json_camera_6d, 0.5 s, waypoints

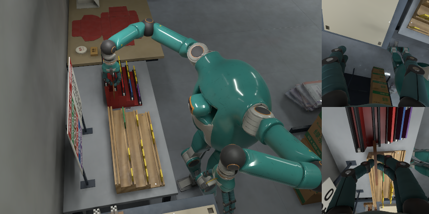R -255 -129 1512, -3 65 76, 98 -12 14, 0, tips 0 -9 145, 12 9 146, -12 9 146. L 194 296 982, -4 65 75, -43 -70 58, 126, tips 0 75 145, 12 -74 147, -12 -74 147. Base. Camera 2083, 4 -65 -76
{"right": {"position": [-0.255, -0.129, 1.512], "rotation": [-0.184, -0.752, 0.633, 0.982, -0.119, 0.144], "gripper": 0.000, "thumb": [0.000, -0.009, 0.145], "index": [0.012, 0.009, 0.146], "middle": [-0.012, 0.009, 0.146]}, "left": {"position": [0.194, 0.296, 0.982], "rotation": [-0.904, 0.296, -0.308, -0.425, -0.695, 0.579], "gripper": 0.126, "thumb": [0.000, 0.075, 0.145], "index": [0.012, -0.074, 0.147], "middle": [-0.012, -0.074, 0.147]}, "base": [0.000, 0.000, 0.000]}

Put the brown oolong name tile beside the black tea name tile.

{"right": {"position": [-0.265, -0.198, 1.579], "rotation": [-0.183, -0.753, 0.632, 0.983, -0.120, 0.142], "gripper": 0.000, "thumb": [0.000, 0.007, 0.137], "index": [0.012, -0.003, 0.141], "middle": [-0.012, -0.004, 0.140]}, "left": {"position": [0.194, 0.296, 0.982], "rotation": [-0.904, 0.296, -0.308, -0.425, -0.695, 0.580], "gripper": 0.126, "thumb": [0.000, 0.075, 0.145], "index": [0.012, -0.074, 0.147], "middle": [-0.012, -0.074, 0.147]}, "base": [0.000, 0.000, 0.000]}
